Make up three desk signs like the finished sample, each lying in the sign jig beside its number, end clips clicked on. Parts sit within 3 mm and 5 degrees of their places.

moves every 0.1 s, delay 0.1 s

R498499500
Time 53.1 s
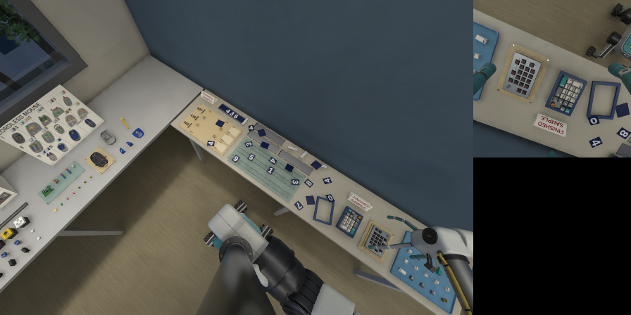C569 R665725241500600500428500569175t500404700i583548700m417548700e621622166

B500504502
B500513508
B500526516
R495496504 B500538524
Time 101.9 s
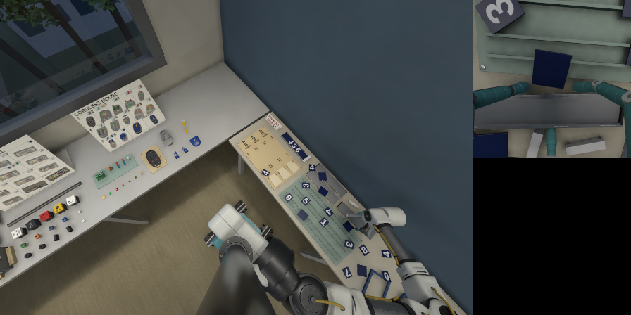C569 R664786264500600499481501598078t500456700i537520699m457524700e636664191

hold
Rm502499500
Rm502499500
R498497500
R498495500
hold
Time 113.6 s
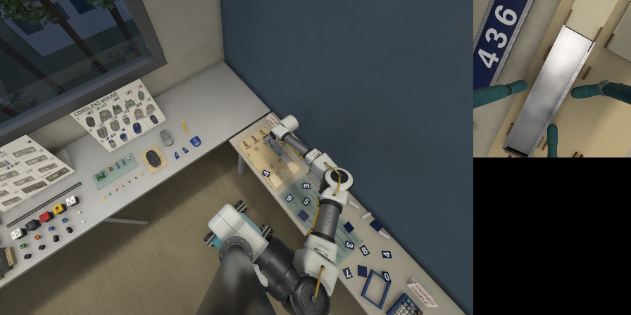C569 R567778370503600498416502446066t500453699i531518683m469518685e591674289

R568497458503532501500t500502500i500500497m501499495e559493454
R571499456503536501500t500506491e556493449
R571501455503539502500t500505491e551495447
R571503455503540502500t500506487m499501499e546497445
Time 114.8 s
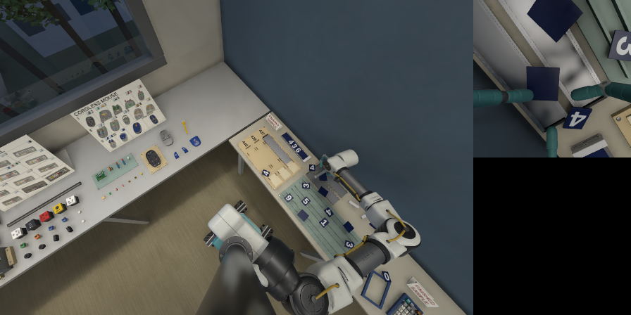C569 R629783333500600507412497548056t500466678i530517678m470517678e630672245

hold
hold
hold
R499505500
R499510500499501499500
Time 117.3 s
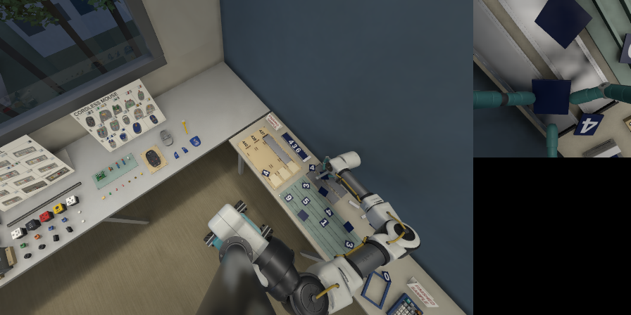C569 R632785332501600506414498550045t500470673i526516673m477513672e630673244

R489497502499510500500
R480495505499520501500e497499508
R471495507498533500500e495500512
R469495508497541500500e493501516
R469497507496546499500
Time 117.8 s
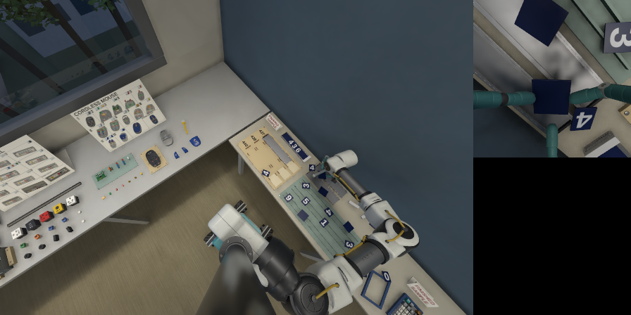C569 R627784333501600505424498565045t500470673i526516673m477513672e629673245

R470497507496548499500
R471498506496548498500
R473498506497548498500
R475499506497548497500e488507519
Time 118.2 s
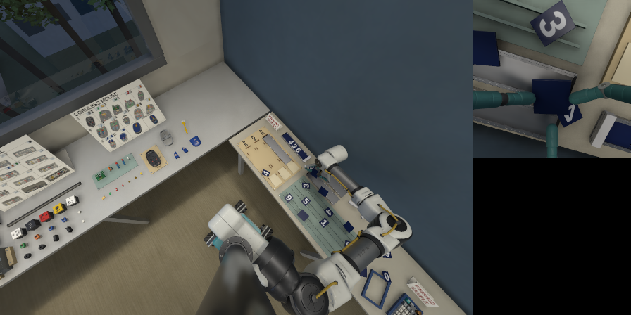C569 R618783335504600499466502594045t500470673i526516673m477513672e626675251

R475499506498549496500e488507519
R475500506498549495500e487507519
R475500506498549494500e487508517
R475500506498548494500e486509518
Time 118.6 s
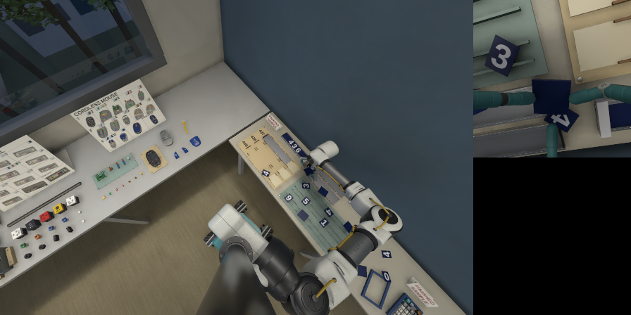C569 R610783336506600493526505596045t500470673i526516673m477513672e622678258

R475500506498548494500e485510518
R473501507499548493500e483512519
R472502507499548492500e482511519
R470502507499548491500e480512520
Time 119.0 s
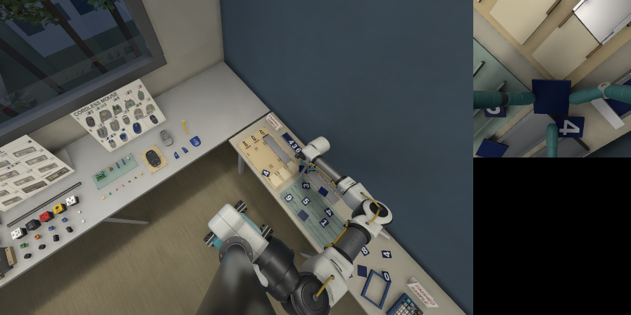C569 R603784338508599488567504574045t500470673i526516673m477513672e618680262

R468503507500547491500t500502499i498497498m500500499e479513521
R470504507500541491500e480512517
R473504506500532493500e482510515
R482503504500520495500
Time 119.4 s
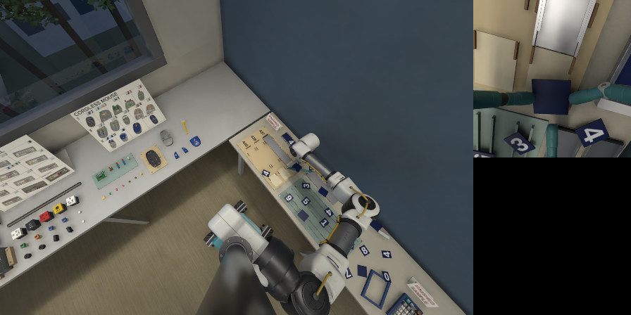C569 R594785340510598483595496531045t500469673i526516673m477513671e612684269

R490501502
hold
hold
hold
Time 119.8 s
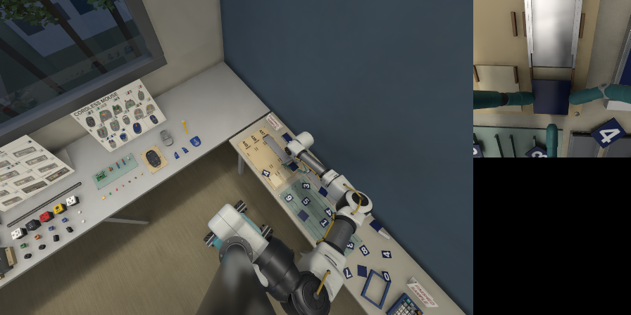C569 R590786341511598481599492514045t500469673i526516672m477513671e609685271

R499502500502500496500
R499504500503501493500
R498505500502501493500
R498504500
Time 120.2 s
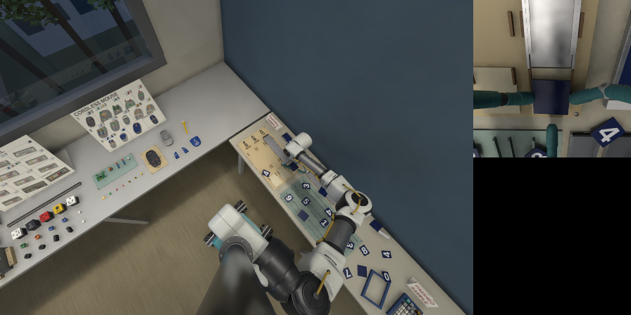C569 R591787341515597483598487513045t500469673i526516672m477513671e609686271

hold
R498501499
R498501499498500503500
R498502500495500507500
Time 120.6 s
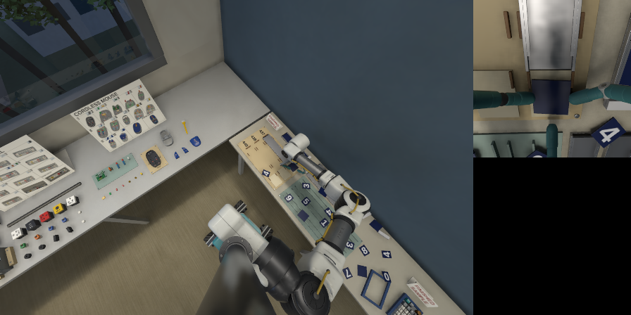C569 R590788341517597483598485513045t500469673i526516672m477513671e608686272

R499502501495500507500
Rt500502499i499497499
R499499500t500501500i499499500
R499497499t500499502i500500502m500500502
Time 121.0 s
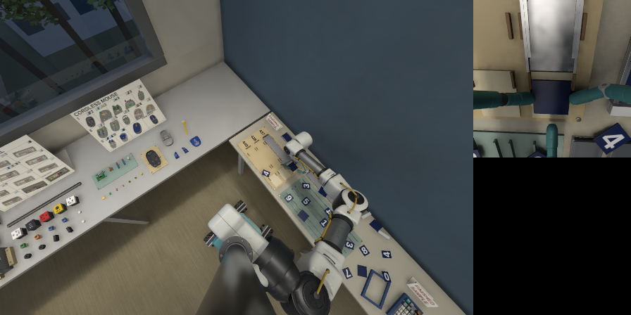C569 R590789340511597478599492513045t500470673i526516672m477513671e607687273

R499495499t500498505i501501505m499501505
R499493499t500497507i502501507m498501507
R499491499t500497508i503502509m498501508
R500491500501500501500i503502507
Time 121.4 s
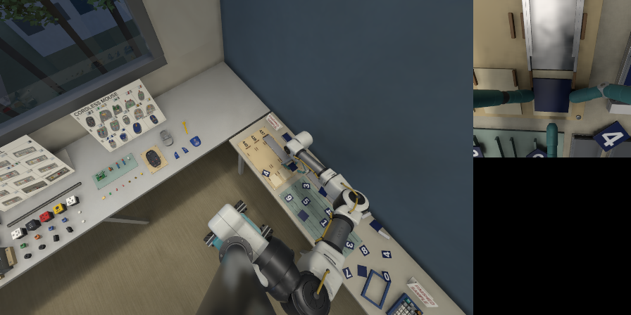C569 R590787340511597478599492514050t500467679i527516678m475514678e607687273

R500493501507500504500i503502506
R499495503513500508500
R498497503519500511500e531502462
R499497503521500513500i500500499m498501501
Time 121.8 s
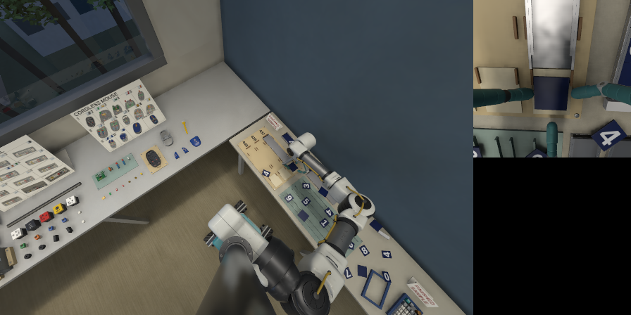C569 R590785341506599487599496513054t500465683i530518685m474515682e611686268

R499497503522501513500t500499500i500500498m496502501
R498498503521501513500i501500498m496503501
R495499507516500509500t500499500m497502500
R492500511t500499500i501500500m498501500
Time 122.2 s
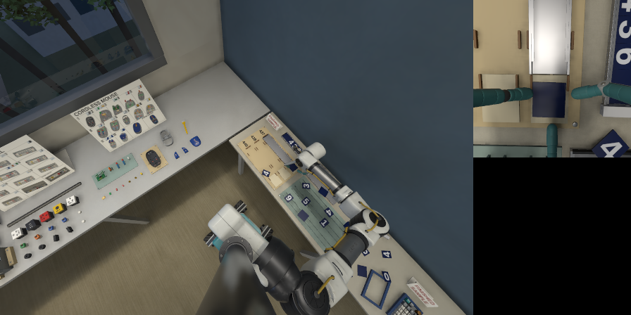C569 R588785345491599512599508513058t500465683i531518683m470517683e621689251

R489500516504500502500
R488500517
R491499512m499501501
hold
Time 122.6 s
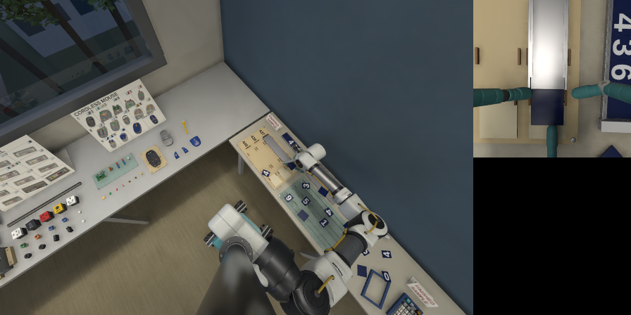C569 R585785349489598515599509514059t500464683i531518683m469518683e620690253

hold
hold
R493499506
R487500512500499500500
R482500517
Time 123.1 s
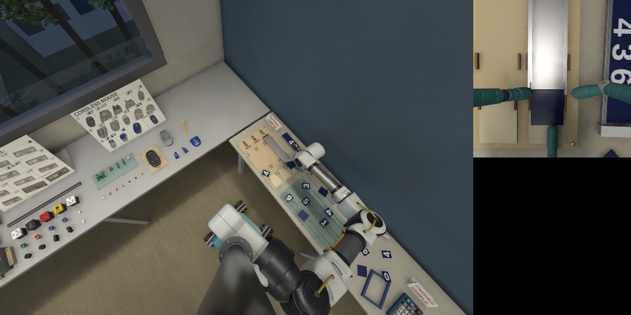C569 R585785350489598515599509513060t500464683i531518683m468519684e619691254

R482500519e487500521
R482499520
R484499520
R488499515
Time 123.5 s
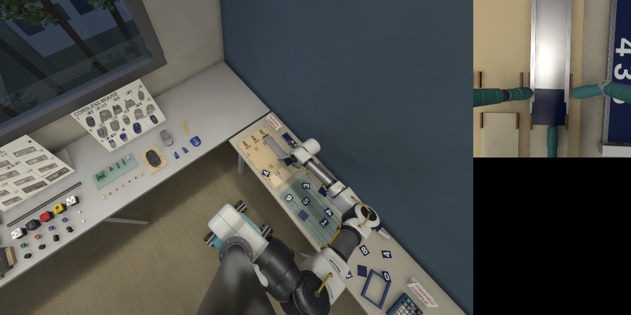C569 R579785356488598515599509514060t500464683i531518683m469518683e615691261

Rm500499500
hold
hold
hold
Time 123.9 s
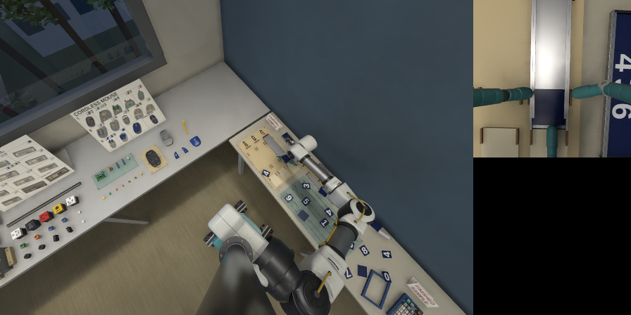C569 R577785360488598515599509514060t500464683i531518683m468518684e612691264

R499496499
R500493498
R500489498
R501487498500499500500t500503493i498498493m503499493
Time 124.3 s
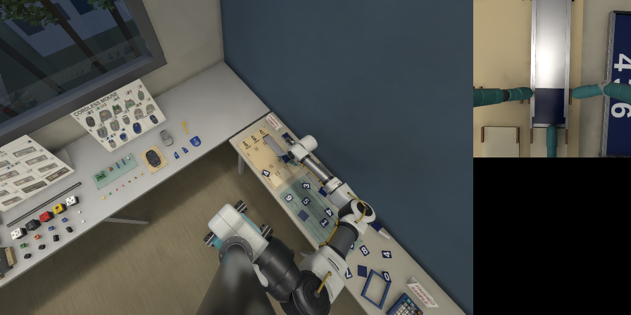C569 R577784359489598515599509514060t500464683i531518683m468518683e613691263

R508489496499490498500t500505487i496497487m504498487
R517492493499480495500t500504487i496498487m504498487
R525496490498467492500t500501500i499500500m501500500e506483502
R529498489497459490500t500504498i496498498m504498498e505481504
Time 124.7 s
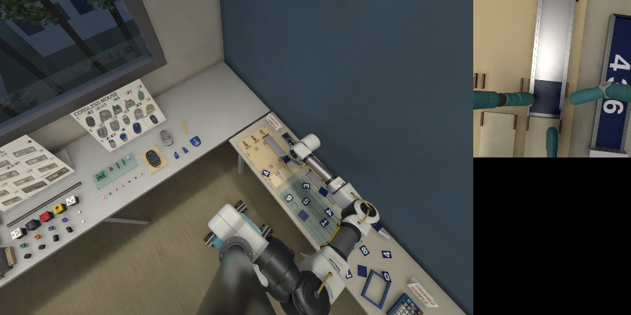C569 R581781357490599513595506531049t500469671i527516671m473515671e615687263

R529499489496453490500t500501499i499499499m501500499e503481507
R527500490495451491500t500503496i496498496m503498496e500484509
R525501490494450492500i498499498e498486510
R524501491494450493500e497487510
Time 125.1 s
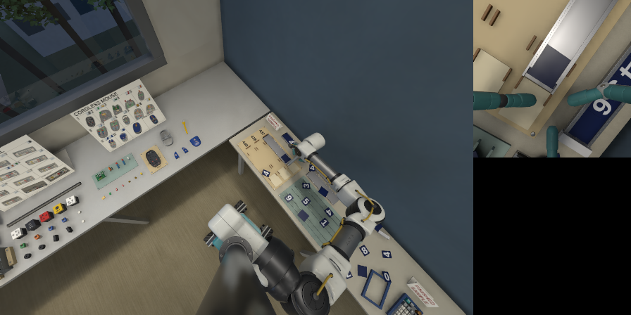C569 R590781354495600505571500570042t500472669i523514669m476514669e616683264

R523502490493450494500t500498499i503501499m498501499
R523502491492450494500
R523502491491450495500m498501499
R523503491491450497500
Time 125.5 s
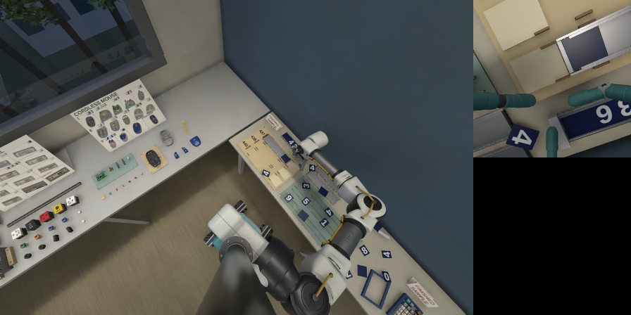C569 R599782350501600497523503597045t500471667i525514668m475514668e615679267

R524503491490450498500e493494511
R525504491489450499500e492494510
R527505490488450500500e491496511
R529506488488452501500e492500510
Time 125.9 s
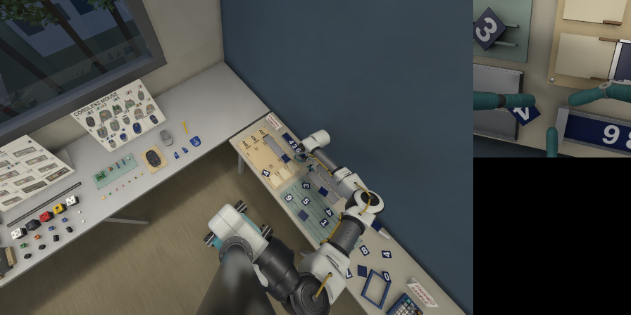C569 R607784347508599488469514594046t500471667i526514668m475515668e613677270

R528508488489459502500
R525507490491467502500
R516506492494479501500
R508502496
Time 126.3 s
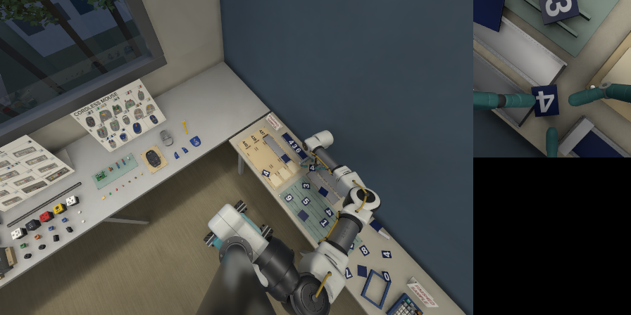C569 R617786343512597481431522569046t500471667i526514668m475515668e611677272

hold
hold
hold
R499505499499500499500
R499510498499500498500
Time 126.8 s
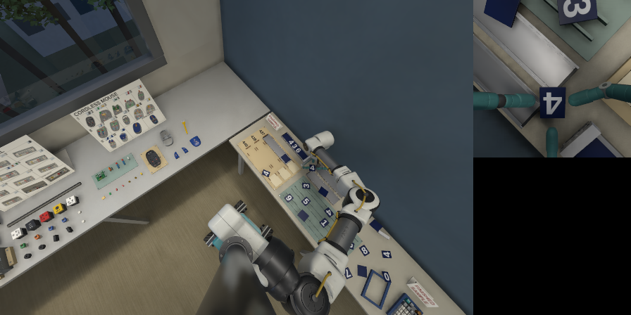C569 R618787342513597480427523564046t500471667i526514668m475515668e611677273

R499514497
R500512498
R501508498
R500505498
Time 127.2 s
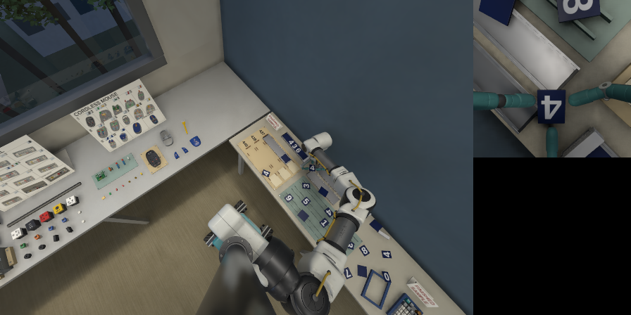C569 R619791342515597479428525564046t500471667i526514668m475515668e609680273

hold
hold
hold
Rt500505500i495498500m504498500
hold
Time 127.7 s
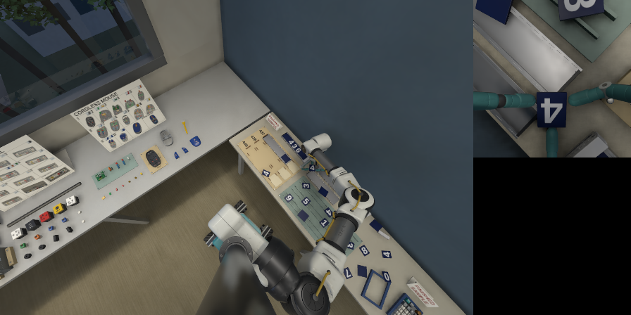C569 R619792341515597479428525564046t500471667i526514668m475515668e609681273

Rt500505500i495498500m504498500
Rt500501499i499499499m502499499
Rt500503498i496497497m504497497
Rm505497497
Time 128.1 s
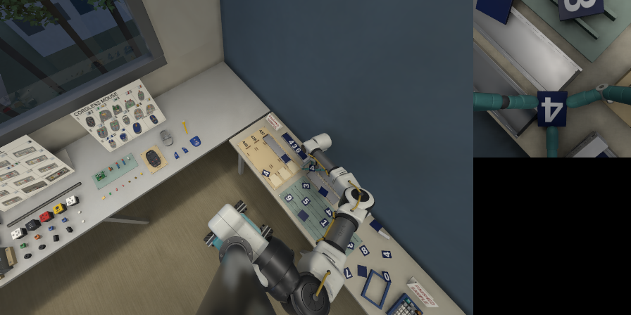C569 R619792341515597479428525564039t500474667i522513668m478513667e609681273

Rt500504499i495497498
hold
R499499500t500503499
R499498500
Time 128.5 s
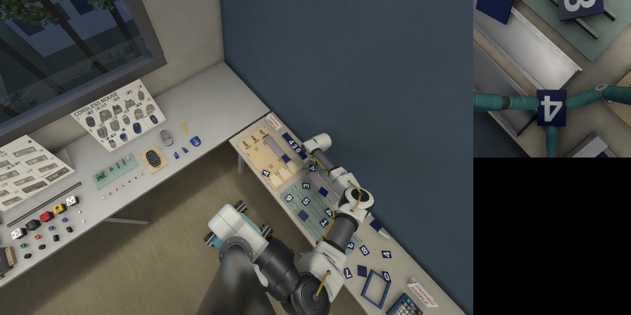C569 R619792341515597479428525564036t500476667i521513667m479512666e609681273

R498495500
R498492501
R498487501i497497499m503499500
R498482501
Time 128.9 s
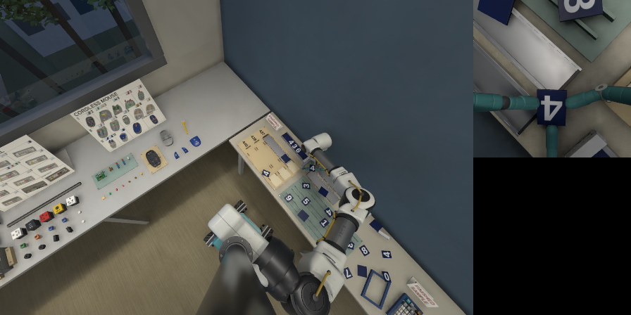C569 R619791341515597479428525564036t500476667i521513667m479512666e609680273

R498482500
R498487500m502499499
hold
Rt500502499m501499499
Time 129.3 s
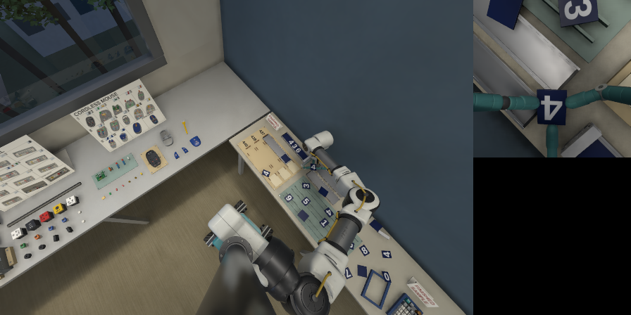C569 R618786342515597479428525564036t500476667i521513667m480512667e611678273

R499498500
hold
R497498500500502499500
R485497501502508499500e500497500
R471497502506515499500e504496497
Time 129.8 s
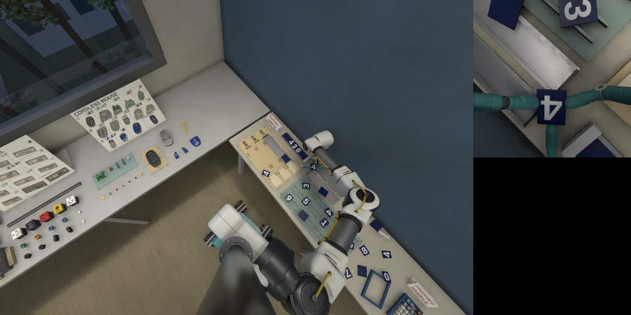C569 R618786342515597479428525565036t500476667i521512667m479512666e611677273

R458497503510525499500
R451499503512533499500
R447501503514539500500
R446504503513540501500
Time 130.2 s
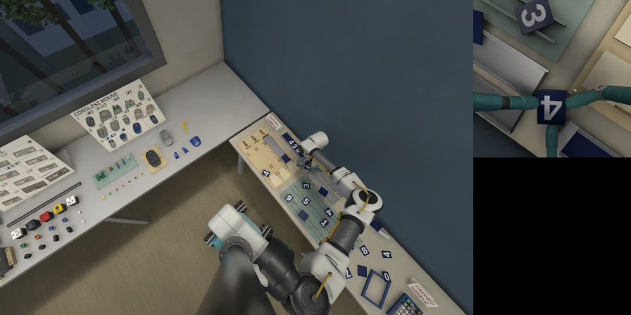C569 R608786343512598485445520581036t500476667i521512667m479512666e613677271

R450506502511535502500m502499499e502512492
R458507502508527502500t500503499m503499499e499511496
R472505502505516502500i496496498
Ri497497498m502499499
